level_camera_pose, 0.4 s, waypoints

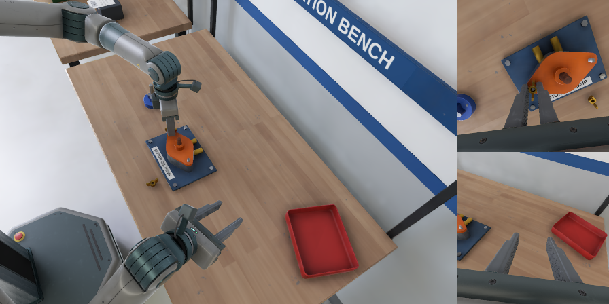R 51 722 317, 54 57 61, 75 0 -66, 55. L -126 834 661, 0 100 0, 22 0 -98, 16. Camera 910, 6 82 57, 100 -8 0
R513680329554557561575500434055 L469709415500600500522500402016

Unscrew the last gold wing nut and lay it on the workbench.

L469708415500600500522500402000
